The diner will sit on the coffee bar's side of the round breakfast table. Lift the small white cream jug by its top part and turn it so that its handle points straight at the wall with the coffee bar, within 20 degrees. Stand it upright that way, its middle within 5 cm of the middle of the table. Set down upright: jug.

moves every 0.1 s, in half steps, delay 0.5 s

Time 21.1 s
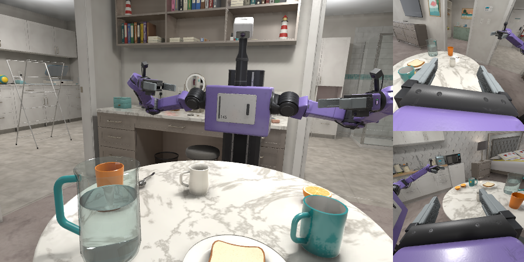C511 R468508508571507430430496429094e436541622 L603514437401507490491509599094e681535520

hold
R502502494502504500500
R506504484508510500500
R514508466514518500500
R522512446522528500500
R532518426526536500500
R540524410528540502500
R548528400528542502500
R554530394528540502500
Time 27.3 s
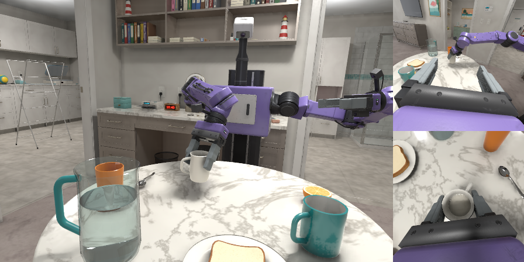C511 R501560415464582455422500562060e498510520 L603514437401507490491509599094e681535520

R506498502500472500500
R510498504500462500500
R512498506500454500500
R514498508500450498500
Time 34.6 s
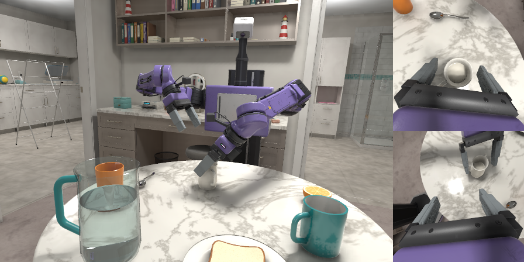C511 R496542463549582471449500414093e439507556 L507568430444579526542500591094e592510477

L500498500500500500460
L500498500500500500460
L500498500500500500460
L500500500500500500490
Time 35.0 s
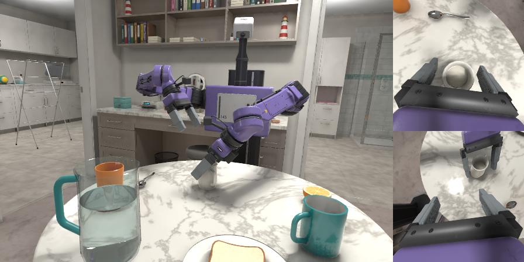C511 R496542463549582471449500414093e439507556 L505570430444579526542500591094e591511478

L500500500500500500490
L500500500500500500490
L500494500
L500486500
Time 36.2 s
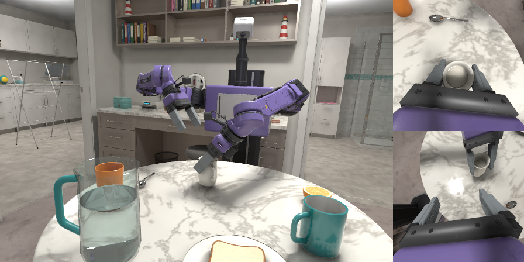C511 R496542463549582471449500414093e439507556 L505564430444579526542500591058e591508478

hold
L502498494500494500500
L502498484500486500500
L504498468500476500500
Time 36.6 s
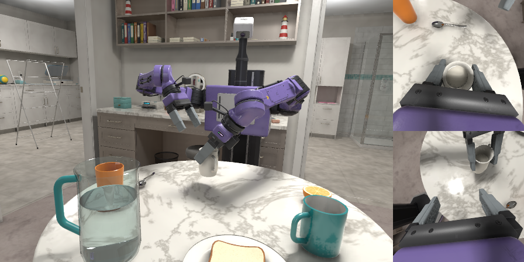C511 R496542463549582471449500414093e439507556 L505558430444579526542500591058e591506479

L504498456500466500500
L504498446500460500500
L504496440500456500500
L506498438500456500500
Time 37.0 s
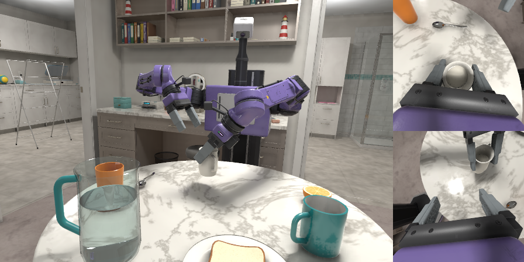C511 R496542463549582471449500414093e439507556 L505558429443579524539500592058e592506479

L506498436498456500500
L506498438498456500500
L508498438498454500500
L508502438500454500500
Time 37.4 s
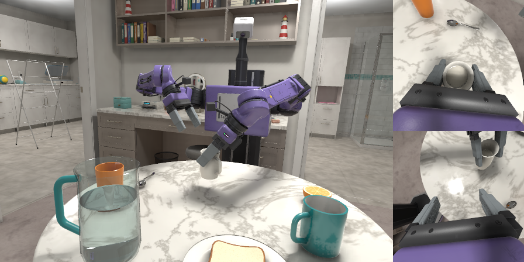C511 R496542463549582471449500414093e439507556 L506558421440579513520499598058e592505479

L508508438500456500500
L508520440500458500500
L508528446500460498500
L506534456498466500500
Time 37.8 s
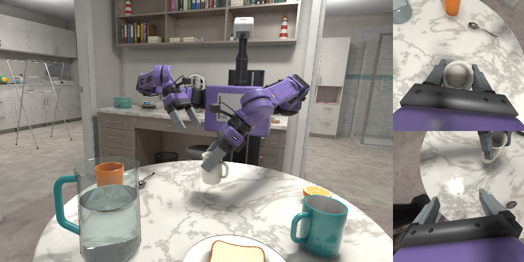C511 R496542463549582471448500414093e439507556 L507558411438579497495500600058e591505479

L504538470498476500500
L504536482498486500500
L502532492
L502526498
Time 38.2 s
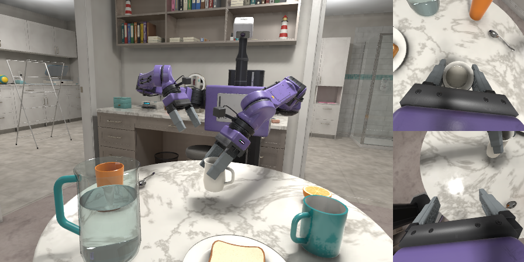C511 R496542463549582471448500414093e439507556 L508561401441579483471499596058e588508479

L500518500
hold
hold
hold
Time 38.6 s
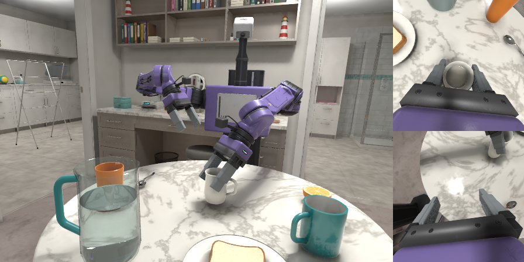C511 R496542463549582471448500414093e439507556 L509567397443579476461500592058e586511479

L500500502500500500535
hold
hold
hold
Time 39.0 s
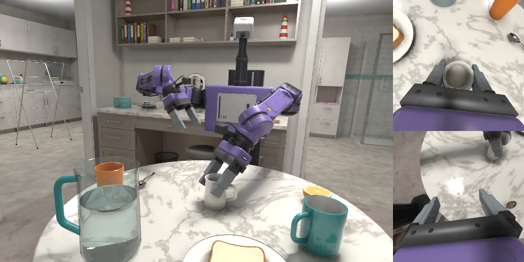C511 R496542463549582471449500414093e439507556 L509569397443579476461500592058e586513479

hold
hold
L502498500
L508488504e516486494
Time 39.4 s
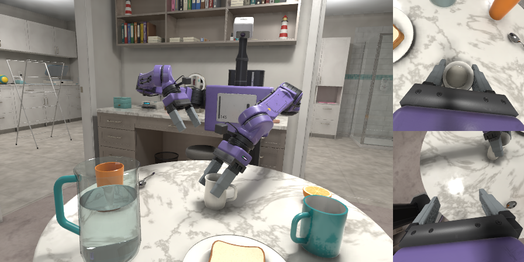C511 R496542463549582471449500414093e439507556 L509569397443579475461500592060e586512479

L520474508
L536450516
L554428526
L568414538
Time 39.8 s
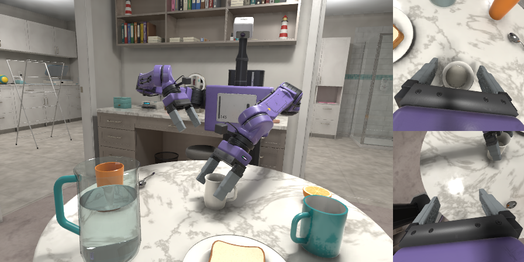C511 R496542463549582471449500414093e439507556 L509569397443579476461500592093e586512479

L578412550
L582418564
L580430574
L568448572
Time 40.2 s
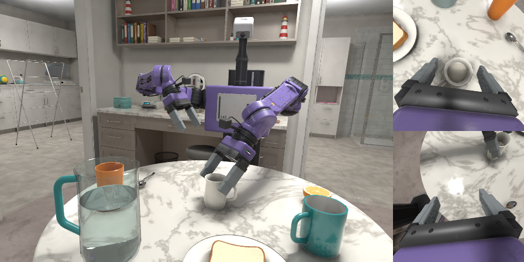C511 R496542463549582471449500414093e439507556 L514563399443579475460500592093e593503479

L552468560
L532484538
hold
hold
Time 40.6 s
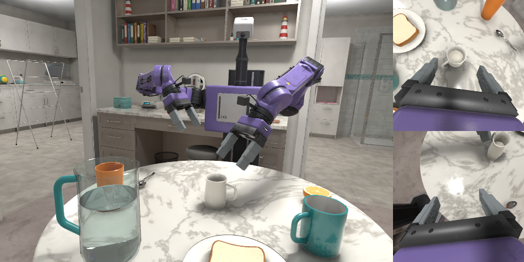C511 R496542463549582471449500414093e439507556 L526549408443578475460501592093e608484485

hold
hold
hold
hold
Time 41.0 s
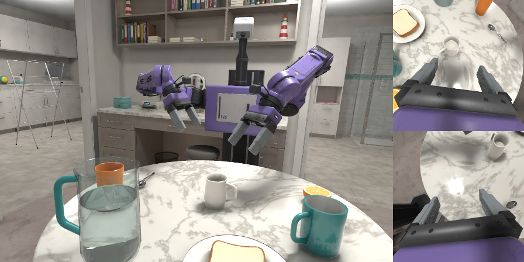C511 R496542463549582471449500414093e439507556 L533545416443578475460501592093e616477490

hold
hold
hold
hold
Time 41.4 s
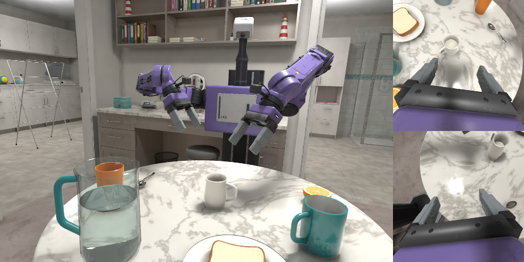C511 R496542463549582471449500414093e439507556 L533545416443579475461500592093e616477490

hold
hold
hold
hold
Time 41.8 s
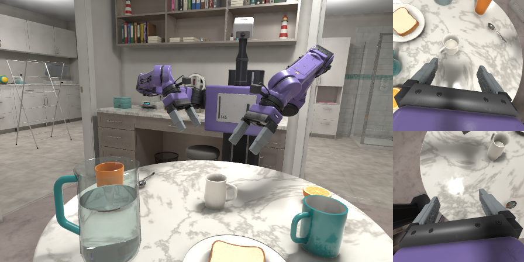C511 R496542463549582471449500414093e439507556 L533545416443579476461500592093e616477490

done
